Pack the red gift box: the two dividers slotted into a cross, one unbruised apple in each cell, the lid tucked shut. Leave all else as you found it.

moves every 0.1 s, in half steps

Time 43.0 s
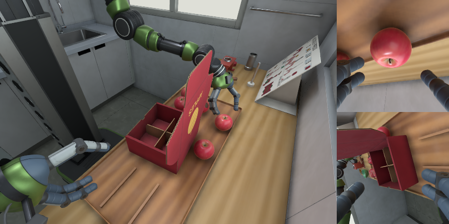C543 R462578292558559556458581459079t500451646i512547647m488547646e378552328 L561609375515579440596503529077t500548646i512453647m488454647e458545438

L497498501
L498502499
L495526493500502500500
L494548487
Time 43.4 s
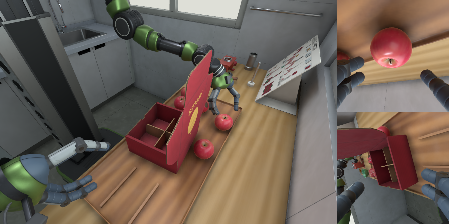C543 R462578292558559556458581459079t500451646i512547647m488547646e378552328 L561610374515579440596503529077t500548646i512453647m488454647e459545437

L493558484
L497548485
L500540488
L502534489
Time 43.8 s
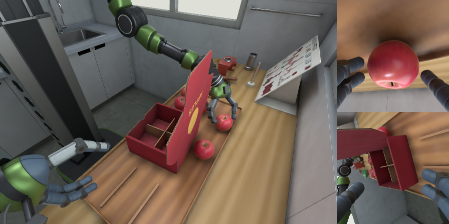C543 R462578292558559556458581459079t500451646i512547647m488547646e378552328 L560619371515579440596503528077t500548646i512453647m488454647e463541434

L499524495
hold
hold
Lt500497500i500504500m500504500
Lt500496500i500505500m500505500
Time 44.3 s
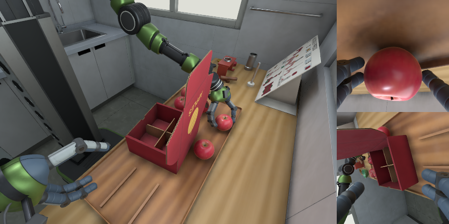C543 R462578292558559556458581459079t500451646i512547647m488547646e378552328 L560623370515579440596503528075t500547646i512455647m488455647e466538432

Lm500505500
Lt500496500i500505500m500505500
L499498502t500496500i500505500m500505500
Lt500496500i500505500m500505500
Lt500501500i500501500m500499500
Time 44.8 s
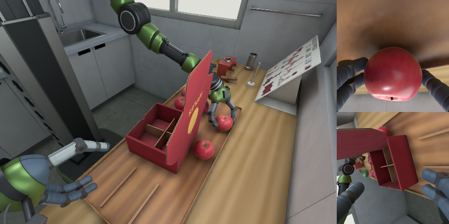C543 R462578292558559556458581459079t500451646i512547647m488547646e378552328 L561623370515579440596503528066t500543646i512460647m488460647e466538432

Lt500495499i500504500m500504500
Lt500488498i500508499m500508499
Lt500483497i500512498m500513498
L497492505
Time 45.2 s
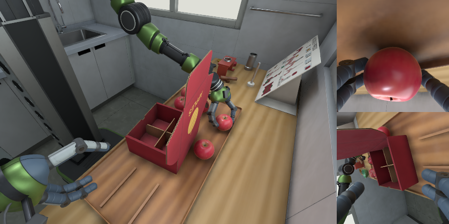C543 R462578292558559556458581459079t500451646i512547647m488547646e378552328 L561623370515579440596503528063t500541645i512461647m488461646e466538432

L496466514t500484498i500514498m500514498
L497434521
L504404525502498497500
L514390524504496493500
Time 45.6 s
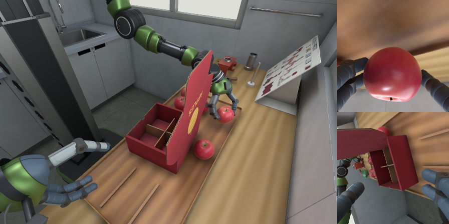C543 R462578292558559556458581459079t500451646i512547647m488547646e378552328 L561612373516579441596502529063t500541645i512461647m488461646e460543436

L523382525508492491500
L526380531512488488500
L513386549518480489500
L498390566519474490500
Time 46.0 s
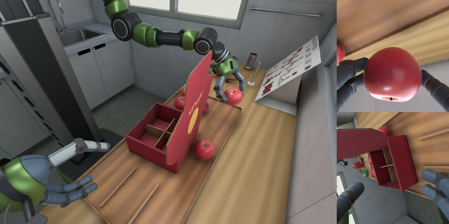C543 R462578292558559556458581459079t500451646i512547647m488547646e378552328 L565592380526582449593494537063t500541645i512461647m488461646e456546438

L477396575521468491500
L458404573521466491500
L428432560521468496500
L402464545521472500500
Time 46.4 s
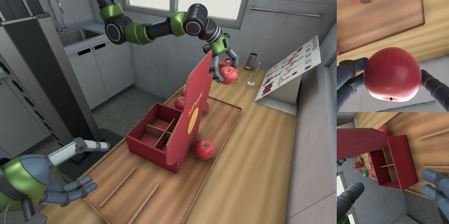C543 R462578293558559556458581459079t500451646i512547647m488547646e378552328 L557577392538586466584484553063t500541645i512461647m488461646e448551440

L383496518519480507500
L376516495518488508500
L379528469516498512500
L386536450514504515500
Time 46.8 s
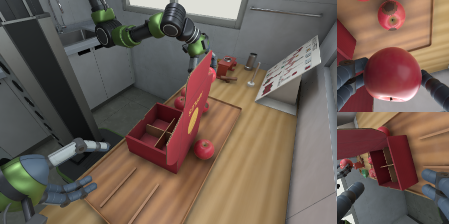C543 R462578292558559556458581459079t500451646i512547647m488547646e378552328 L536580391535591478581483557063t500541645i512461647m488461646e435555442

L400538430511510520500
L409538417508514523500
L416536410504516525500
L415532407501518526500
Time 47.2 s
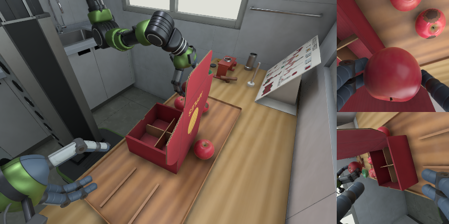C543 R462578292558559556458581459079t500451646i512547647m488547646e378552328 L520587376521596480587491549063t500541645i512461647m488461646e433555439

L414528406499518525500
L412524409499518525500
L410520413500518523500
L406518415502518524500
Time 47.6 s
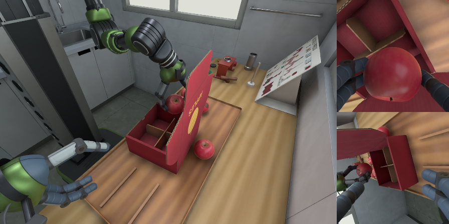C543 R462578292558559556458581459079t500451646i512547647m488547646e378552328 L504592360505598479592504540063t500541645i512461647m488461646e433554432

L401516419502518524500
L401516424502518524500
L412528437501516522500
L429540452502514517500
